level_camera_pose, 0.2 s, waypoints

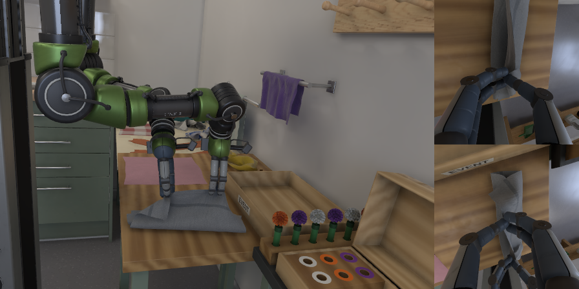R 32 362 826, 2 98 -18, 11 -18 -98, 0, tips 0 -6 142, 12 4 144, -12 5 144. L -90 373 809, 16 97 -20, 8 -22 -97, 0, tips 0 4 142, 12 -6 145, -12 -6 145. Camera 455, 3 28 96, 99 -10 0
R508591457502598482511482402000t500500500i500500500m500500500 L477593452516597480508478403000t500500500i500500500m500500500

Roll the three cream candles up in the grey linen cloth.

R508594460502597475510475404000t500509495i500493497m500492497 L477597455516595473507471404000t500491496i500509496m500508496
